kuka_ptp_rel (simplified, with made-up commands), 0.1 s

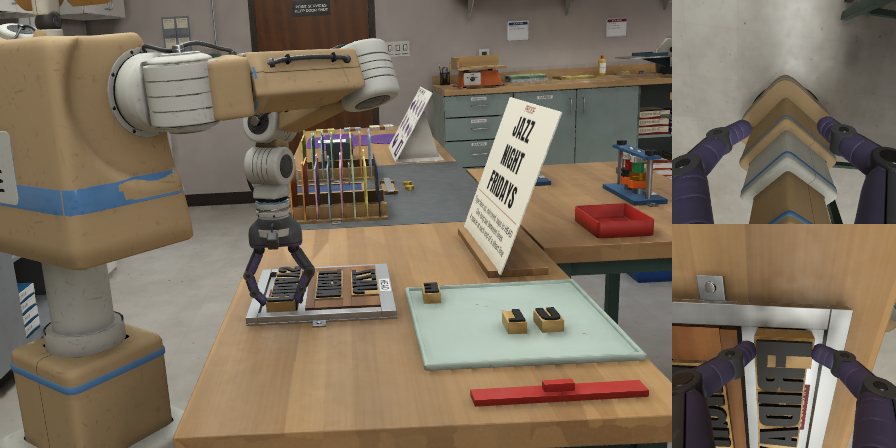R joints 94 23 -114 126 -69 -12 63, 275 -188 39, 0 0 -100, -60 80 0, 45, tips 0 -31 146, 0 31 146. L joints 116 46 -123 132 -69 3 -53, 299 300 117, 0 1 -100, 71 -70 0, 56, tips 0 37 146, 0 -36 147. Torso joints 504. Base. Camera -591 -1007 467, 76 60 -25, 61 -79 -6

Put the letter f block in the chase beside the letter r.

R: PTP_REL {A1 -0.48, A2 0.12, A3 -0.25, A4 -0.27, A5 0.19, A6 -0.51, A7 -0.41}
R: GRIP(30.5)
L: GRIP(56.0)
